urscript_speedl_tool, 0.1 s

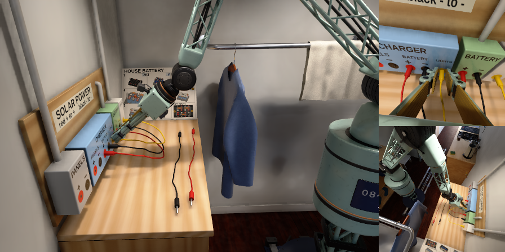R -277 417 854, -75 66 0, 1 0 100, 24. Base. Camera 541, -1 41 91, 100 2 0

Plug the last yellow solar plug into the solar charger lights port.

speedl(in_tool([0.000, 0.000, 0.000, 0.00, 0.00, 0.00]), a=5)
rq_move(210)
set_base([0.000, 0.000, 0.00])
